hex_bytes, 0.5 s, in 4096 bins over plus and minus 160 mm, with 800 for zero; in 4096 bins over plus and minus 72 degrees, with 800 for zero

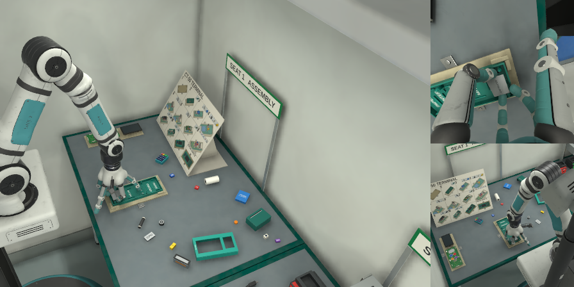R -310 1151 1037, -5 100 -3, -72 -1 70, 39, tips 0 -29 146, 98 -31 142, 13 19 143, -18 26 147, -94 -31 143. Base. Camera 1182, 5 64 77, 100 -7 0

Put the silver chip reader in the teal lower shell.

7FF80977A800800800D578007E680F82A7E97E380B81080A7E38198037A77ED7D2800800800
